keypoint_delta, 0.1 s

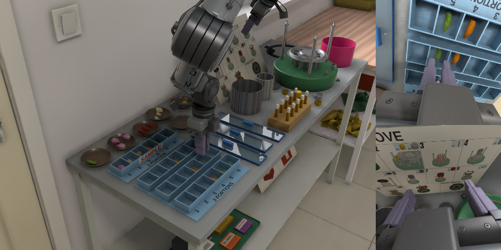R 253 483 1504, -34 87 35, 53 -12 84, 94. L 43 674 932, 0 100 0, -55 0 -84, 14. Base. Camera 739, 0 53 84, 100 0 0

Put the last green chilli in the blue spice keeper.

R500500500 L494493500502500499498500501 B500500500
